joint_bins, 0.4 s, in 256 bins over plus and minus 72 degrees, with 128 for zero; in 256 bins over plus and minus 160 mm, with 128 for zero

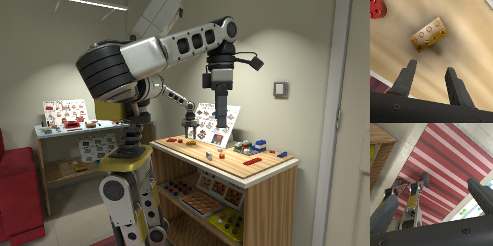R joints 104 75 -81 117 -76 109 -136, 349 -331 350, 0 0 -100, 0 -100 0, 110. L joints 79 110 -112 107 84 -58 68, 207 538 80, 0 0 -100, 94 -33 0, 46. Torso joints 481. Base. Camera 315 -889 442, -10 98 -18, 100 10 -2

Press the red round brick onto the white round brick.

128 128 128 128 128 128 128 255 131 139 123 107 142 130 93 107 128 128 128 128
